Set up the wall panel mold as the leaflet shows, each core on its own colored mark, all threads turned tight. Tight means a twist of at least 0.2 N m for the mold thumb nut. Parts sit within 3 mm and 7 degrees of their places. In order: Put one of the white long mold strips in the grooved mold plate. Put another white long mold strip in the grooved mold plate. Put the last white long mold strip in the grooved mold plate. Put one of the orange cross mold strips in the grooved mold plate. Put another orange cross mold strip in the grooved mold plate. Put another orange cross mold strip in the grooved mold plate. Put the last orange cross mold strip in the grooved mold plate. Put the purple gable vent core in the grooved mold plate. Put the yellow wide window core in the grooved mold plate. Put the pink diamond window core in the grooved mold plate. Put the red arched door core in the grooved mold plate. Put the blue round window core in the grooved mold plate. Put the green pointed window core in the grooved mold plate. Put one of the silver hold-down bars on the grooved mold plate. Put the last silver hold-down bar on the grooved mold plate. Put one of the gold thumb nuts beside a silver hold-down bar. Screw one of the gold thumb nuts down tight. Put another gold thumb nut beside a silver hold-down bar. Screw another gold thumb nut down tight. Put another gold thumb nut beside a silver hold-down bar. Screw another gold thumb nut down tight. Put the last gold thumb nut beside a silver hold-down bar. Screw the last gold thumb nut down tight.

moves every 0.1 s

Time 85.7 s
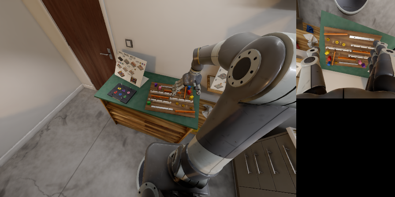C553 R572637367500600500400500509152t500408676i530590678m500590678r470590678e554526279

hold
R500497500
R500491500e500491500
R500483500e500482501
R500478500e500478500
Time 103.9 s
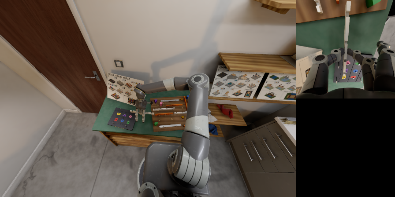C553 R486709368499599490487490401001t500486675i530600675m500511677r470600675e573598346

R449500509500506501500e460510512
R450500509501506501500e459511510
R450500509501505500500e457512508
R449501509501504500500e455513506
R450503509501503501500
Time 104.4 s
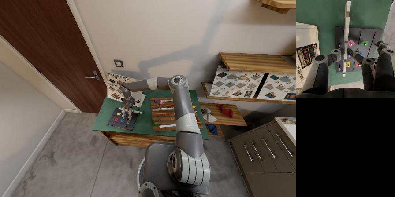C553 R457710373499599490477490403001t500486675i530600675m500511677r470600675e549605352

R457510507501502501500
R467516506
R480518504
R492515502
R499508500
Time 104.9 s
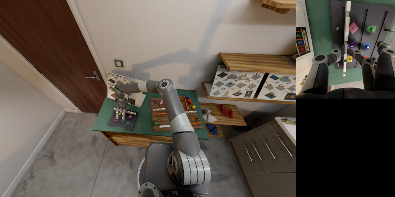C553 R444718375498600490476490403001t500486675i530600675m500511677r470600675e532612352

hold
hold
R502503503
R503505505499500501500e504508501
R502506503e503509501
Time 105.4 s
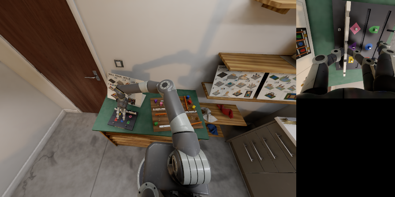C553 R445719377497599490476489403001t500486675i530600675m500511677r470600675e533614352

R501507501
R500507500
R500506500
R500504500
R499503500
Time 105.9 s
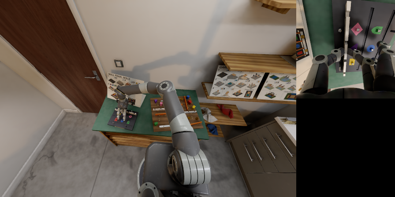C553 R445723377497599490476489403001t500486675i530600675m500511677r470600675e533616352

R499502500
R500502500
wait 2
Rt500516493m500474487
Rt500506498m500491497
R501499500t500499500m500501500
Rt500498500m500502500
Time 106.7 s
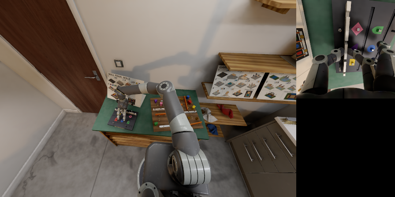C553 R445723377497599490476489403003t500485675i530600675m500512678r470600675e532616352

R500499500t500497499m500503499
R500497500t500496499m500503499
R500489500t500486500i500512493m500513500r500512493
R501479500t500488501i500515491m500513501r500515491
R503466500t500490501i500514491r500514491e508479499
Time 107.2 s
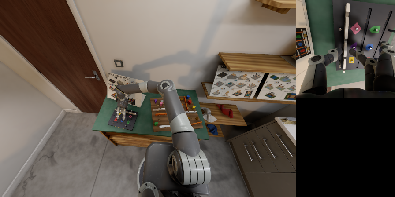C553 R445718377497599490476490403025t500475675i530609670m500523678r470609670e533613352

R507456500i500508494r500508494e512475499
R521457502i500506495r500506495e522473499
R536467503i500505496r500505496e534475498
R547481504i500506495r500506495e541482497
R552492505i500505496r500505496e543488496
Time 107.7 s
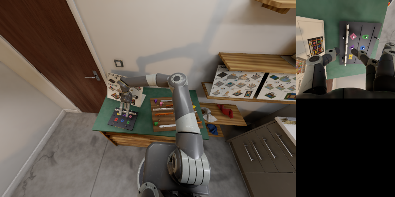C553 R459699378497600491476490403033t500471676i530618663m500527678r470618663e549599351

R553498505i500505496r500505496e543491494
R553499505499500499500i500505496r500505496e542493492
R553500504i500505496r500505496
R551500504499503499500
R543500504499515500500
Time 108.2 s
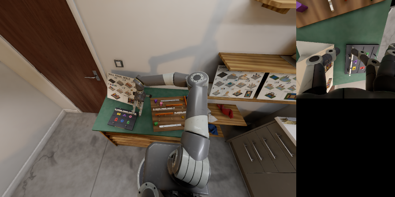C553 R489699381497599490475490404033t500471676i530623658m500527678r470623658e573594345

R534500503500527500500i500502498r500502498e532500489
R527500503500532499500e527502490
R523501502500533499500
R520501501500533500500
R520500501500533500500e520501490
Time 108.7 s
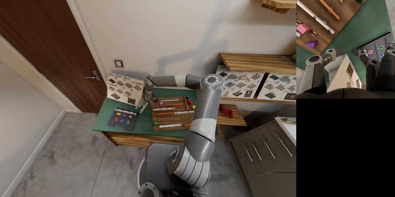C553 R504699382492599494425490434033t500470676i530623659m500527678r470623659e588594339

R519500501499533500500
R518500501500532500500
R517499501500532500500e515498490
R516499501500533500500e516501490
R517500501500533500500e513500491
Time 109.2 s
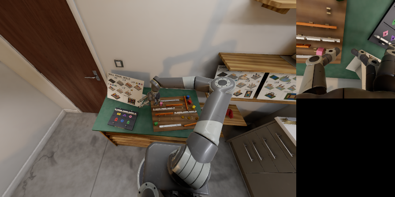C553 R513699383490599499401490492033t500471676i530623659m500527678r470623659e598594333

R517500501500533500500e512499491
R516500501500533500500e512499491
R517500501500532500500e511499491
R517500501500532500500e510498491
R517500501500533500500e509499492
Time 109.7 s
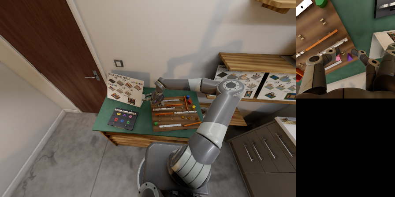C553 R523699384491599506415489552033t500470676i530623659m500527678r470623659e604593328

R518500501499533500500e509498492
R518501501499532500500e508499493
R520501502500533499500e508501493
R521503502500533499500e509502493
R523507502500533500500e509503493
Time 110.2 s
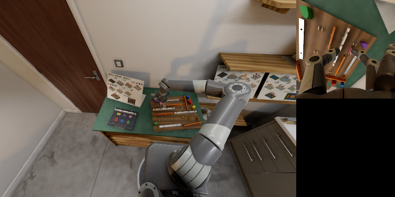C553 R534699385496600509464490593033t500470676i530623659m500527678r470623659e609593324

R525512502500530500500e510506493
R524521502500518500500e509512495
R520529501500506500500e508516497
R512527501e505516500
R505519500e502513502
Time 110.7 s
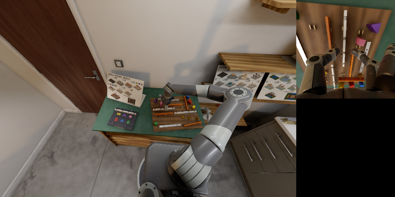C553 R545711386499600509493491599033t500470676i530623659m500527678r470623659e614600322

R501509500
hold
hold
R501509500t500504500i500502498m500495500r500502498
R501517500t500505500
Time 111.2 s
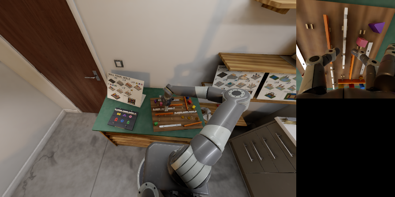C553 R545715386499600510492490599032t500471676i530623659m500527678r470623659e614602323

R501519500m500495500
R500516500t500505500m500495500
R499513499t500505500m500495500
R500508500m500495500
R501504500t500505500m500494500
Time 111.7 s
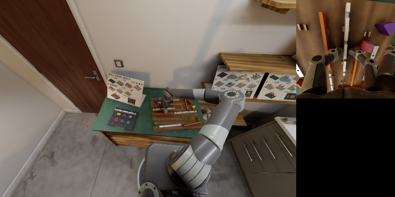C553 R545723386499600510492490599017t500478676i530622660m500519678r470622660e613607324

Rt500504500m500495500
Rt500504500m500494500
R500500500500501500500t500504500m500494500
Rt500504500m500494500
R500500500500499500500t500504500m500498499
